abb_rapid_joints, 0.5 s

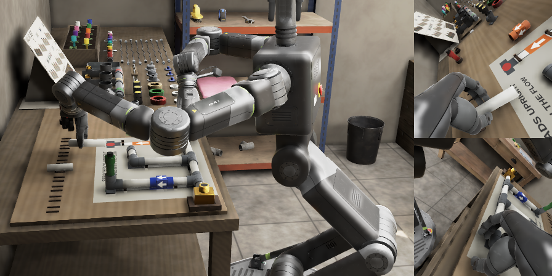R joints 96 17 -92 112 104 -54 -25, 292 94 897, 0 0 -100, -43 90 0, 42, tips 15 18 124, 24 75 125, 6 76 125, -10 40 66, -21 39 60. L joints 78 57 -58 73 104 -80 -52, 555 349 923, 1 1 -100, -43 90 0, 17, tips 15 -30 124, 24 -61 125, 6 -62 125, -10 -41 56, -22 -42 51. Torso joints 228. Base. Camera -215 1700 1571, 26 -89 -38, -96 -29 2
T_ROB_R: MoveAbsJ [95.8,16.7,-92.0,112.4,103.7,-53.7,-24.6], vmax, fine, tool0;
T_ROB_R: g_MoveTo 42.2;
T_ROB_R: Set_thumb [15.0,18.3,124.3];
T_ROB_R: Set_index [23.8,75.2,125.2];
T_ROB_R: Set_middle [5.9,75.8,125.4];
T_ROB_R: Set_ring [-9.6,40.2,66.0];
T_ROB_R: Set_little [-21.3,39.1,59.6];
T_ROB_L: MoveAbsJ [78.4,56.8,-58.0,73.2,103.9,-79.8,-52.0], vmax, fine, tool0;
T_ROB_L: g_MoveTo 16.7;
T_ROB_L: Set_thumb [14.5,-30.2,123.8];
T_ROB_L: Set_index [23.6,-61.4,124.9];
T_ROB_L: Set_middle [6.5,-62.4,124.9];
T_ROB_L: Set_ring [-9.8,-41.1,56.1];
T_ROB_L: Set_little [-21.7,-41.7,50.7];
Set_torso [228.1];
Set_base [0.0,0.0,0.0];

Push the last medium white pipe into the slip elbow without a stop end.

T_ROB_R: MoveAbsJ [95.7,16.7,-92.0,112.3,103.7,-53.7,-24.7], vmax, fine, tool0;
T_ROB_R: Set_thumb [15.2,18.3,124.3];
T_ROB_R: Set_index [23.7,75.2,125.2];
T_ROB_R: Set_middle [5.9,75.8,125.3];
T_ROB_R: Set_ring [-9.6,40.2,66.1];
T_ROB_R: Set_little [-21.1,39.1,59.7];
T_ROB_L: MoveAbsJ [74.5,64.6,-59.5,104.2,100.4,-69.7,-30.2], vmax, fine, tool0;
T_ROB_L: g_MoveTo 0.5;
T_ROB_L: Set_thumb [19.7,-64.8,108.8];
T_ROB_L: Set_index [20.5,-43.8,117.9];
T_ROB_L: Set_middle [5.5,-47.6,118.3];
T_ROB_L: Set_ring [-10.3,-43.0,56.1];
T_ROB_L: Set_little [-21.7,-41.7,51.7];
